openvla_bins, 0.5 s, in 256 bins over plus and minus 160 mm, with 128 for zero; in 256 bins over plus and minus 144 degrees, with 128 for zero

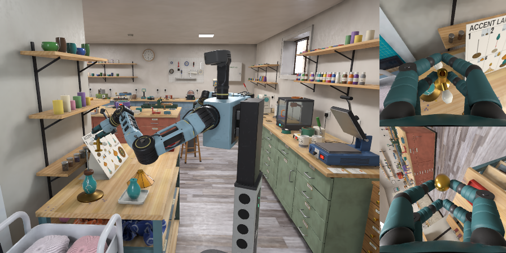R 49 -136 2016, -30 40 87, 12 92 -38, 19, tips 18 -18 131, 19 17 130, -19 6 127, -19 -6 127. L -490 43 1304, -78 48 40, 36 -19 92, 0, tips 19 4 131, 19 -8 131, -19 -15 131, -19 14 131. Base. Camera 1441, 1 -98 -21

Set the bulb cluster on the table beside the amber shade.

128 128 128 128 128 128 10 128 128 128 128 128 128 128 128 128 128 128 128 145 209 179 128 131 128 0 128 128 128 128 128 128 128 128 128 128 128 128 128 128 128
